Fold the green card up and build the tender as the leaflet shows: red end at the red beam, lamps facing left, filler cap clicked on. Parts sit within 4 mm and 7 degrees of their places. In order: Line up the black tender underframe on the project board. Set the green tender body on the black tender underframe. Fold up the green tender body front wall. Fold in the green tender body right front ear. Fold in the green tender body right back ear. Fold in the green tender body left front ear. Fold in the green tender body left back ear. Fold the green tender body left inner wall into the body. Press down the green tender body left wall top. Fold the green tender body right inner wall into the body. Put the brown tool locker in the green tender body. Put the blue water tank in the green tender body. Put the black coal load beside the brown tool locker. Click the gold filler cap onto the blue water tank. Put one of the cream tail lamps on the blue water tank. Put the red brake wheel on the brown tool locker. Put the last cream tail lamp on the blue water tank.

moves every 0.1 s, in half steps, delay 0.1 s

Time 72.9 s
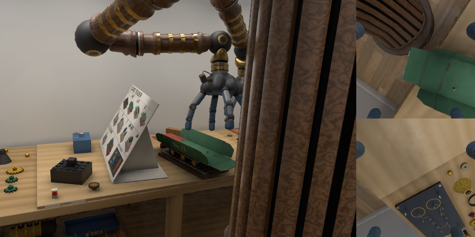C515 R580573559512599511577484562195t500393679i607500679m500607679r393500679e535446472 L543568495505595470401500484195t500607679i608500679m500393679r393500679e440502488

R567444515492500507500e532458558 L475464512504498502500
R574436519493500509500e538446561 L459446519506496502500
R575436517493500511500e545452565 L446432526510494503500
R573436515493500509500e544458559 L440424526512494505500
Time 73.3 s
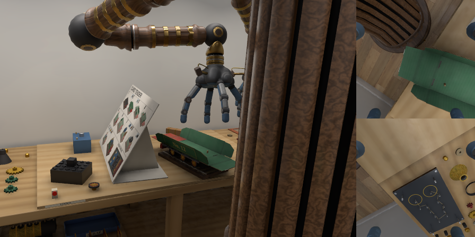C515 R595560563505600505577493563195t500393679i607500679m500607679r393500679e543434484 L534557500505597475402500481195t500607679i608500679m500393679r393500679e433493484

R569438513493502509500 L438420527512494505500
R557450512494502506500 L436422529510494503500
R543464509496500504500 L434428531510494503500
R522482504496500502500 L430438533510494505500
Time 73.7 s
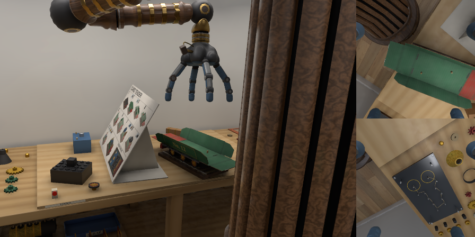C515 R607549565500600501578499563195t500393679i607500679m500607679r393500679e551427493 L519541507503599484403499476195t500607679i608500679m500393679r393500679e423481475

R508494499 L426450533512494505500
L418466538512492503500
L413480538512492503500e469476436
L411490540512494503500
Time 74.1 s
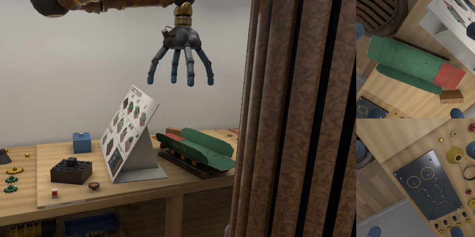C515 R608549565500600500578500562195t500393679i607500679m500607679r393500679e552427494 L501533516502600493404500471195t500607679i608500679m500393679r393500679e415474462

L417496540510494503500
L432500533508494503500
L452500524508496503500
L477498512
